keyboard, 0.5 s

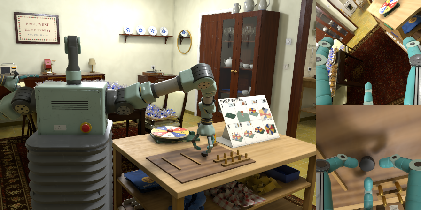R 260 535 1398, 0 100 0, 96 0 -27, 45, tips 0 -30 133, 27 15 132, -27 15 133. L -718 255 1607, 82 35 46, 41 21 -89, 142, tips 0 82 147, 71 -41 147, -71 -41 147. Base. Camera 572, 0 20 98, 100 -2 0

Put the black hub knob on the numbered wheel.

R> a2 f23 x9 thumb 0 4 0 index -3 -2 0 middle 4 -2 0
